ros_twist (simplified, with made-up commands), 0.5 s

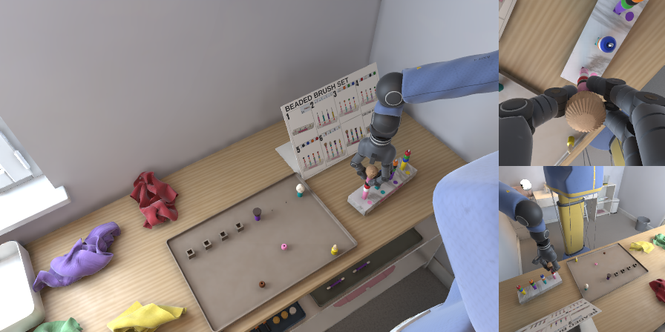R 540 -541 160, 1 0 -100, -92 -39 -1, 7, tips 0 -16 176, 15 14 177, -15 13 177. Base. Camera 133 215 1258, 50 -36 -79, -64 -77 -6

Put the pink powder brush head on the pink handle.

twist: {linear: {x: 0.000, y: -0.005, z: -0.001}, angular: {x: 0.01, y: -0.01, z: -1.80}}
gripper: {position: 0.000}
thumb: {thumb_x: 0.000, thumb_y: 0.000, thumb_z: 0.000}
index: {index_x: 0.000, index_y: 0.000, index_z: 0.000}
middle: {middle_x: 0.000, middle_y: 0.000, middle_z: 0.000}
cmd_vel: {linear: {x: 0.000, y: 0.000}, angular: {z: 0.000}}
